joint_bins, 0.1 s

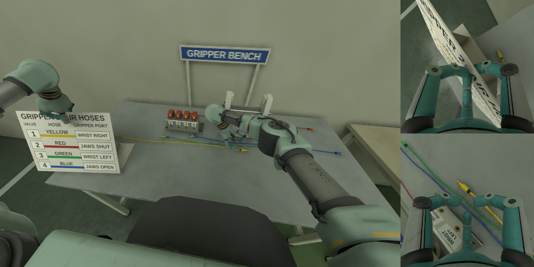R joints 77 -3 -99 47 111 -129 8, 589 -113 59, 0 -58 -82, 0 82 -58, 27, tips 0 -22 133, 19 11 133, -19 11 133. L joints 88 75 -80 80 99 -118 -139, 459 681 241, 6 47 -88, 100 -2 6, 3, tips 0 17 134, 5 -2 131, -6 -3 131. Torso joints 410. Base. Camera 106 16 625, 68 10 -73, 15 -99 0

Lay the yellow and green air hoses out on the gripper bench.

125 130 128 127 123 132 124 49 128 128 128 128 128 128 128 128 128 128 128 128 128 128 128 128 0 128 128 128 128 128 128 128 128 128 128 128 128 128
